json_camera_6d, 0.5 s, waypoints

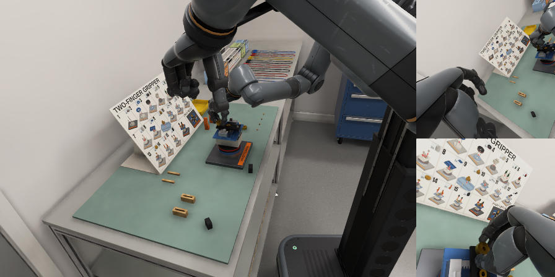R 42 -67 995, 7 82 57, -65 -40 65, 17, tips 16 28 124, 25 63 124, 6 61 124, -14 43 56. L -12 -57 443, 9 83 56, 65 38 -66, 32, tips 17 -13 109, 27 -79 110, 6 -44 75, -13 -40 67. Base. Camera 660, -9 -83 -55
{"right": {"position": [0.042, -0.067, 0.995], "rotation": [-0.758, 0.418, -0.500, -0.648, -0.401, 0.648], "gripper": 0.017, "thumb": [0.016, 0.028, 0.124], "index": [0.025, 0.063, 0.124], "middle": [0.006, 0.061, 0.124], "ring": [-0.014, 0.043, 0.056]}, "left": {"position": [-0.012, -0.057, 0.443], "rotation": [0.757, -0.421, 0.499, 0.646, 0.376, -0.664], "gripper": 0.032, "thumb": [0.017, -0.013, 0.109], "index": [0.027, -0.079, 0.110], "middle": [0.006, -0.044, 0.075], "ring": [-0.013, -0.040, 0.067]}, "base": [0.000, 0.000, 0.000]}

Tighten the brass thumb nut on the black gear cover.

{"right": {"position": [0.042, -0.066, 0.994], "rotation": [-0.860, 0.350, -0.372, -0.505, -0.473, 0.722], "gripper": 0.026, "thumb": [0.016, 0.024, 0.124], "index": [0.025, 0.068, 0.124], "middle": [0.006, 0.066, 0.125], "ring": [-0.014, 0.041, 0.056]}, "left": {"position": [-0.012, -0.057, 0.443], "rotation": [0.757, -0.421, 0.499, 0.646, 0.377, -0.663], "gripper": 0.032, "thumb": [0.017, -0.013, 0.109], "index": [0.027, -0.079, 0.110], "middle": [0.006, -0.044, 0.075], "ring": [-0.013, -0.040, 0.067]}, "base": [0.000, 0.000, 0.000]}
